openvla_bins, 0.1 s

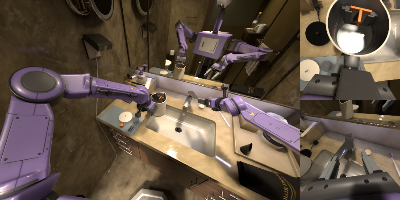R 358 1 649, -9 -13 99, 99 -8 8, 65. L 11 67 676, 27 45 85, 75 45 -48, 29. Base. Head 7 43. Camera 1471, 0 -73 -68

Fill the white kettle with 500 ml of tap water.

128 128 128 128 128 128 175 109 127 129 128 118 119 1 128 128 128 128 128
